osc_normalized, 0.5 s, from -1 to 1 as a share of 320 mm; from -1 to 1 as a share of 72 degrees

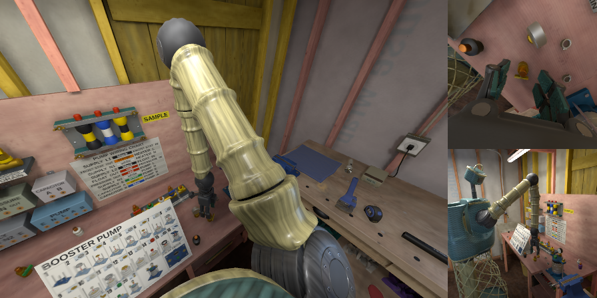R 472 -358 99, 0 0 -100, 41 -91 0, 56. Base. Head -49 35. Camera 108 -66 822, 53 -62 -58, -76 -65 0

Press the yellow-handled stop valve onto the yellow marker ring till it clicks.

[-0.006, 0.004, -0.003, 0.000, 0.000, 0.003, -0.02, 0.000, 0.000, 0.000, 0.000, 0.000]
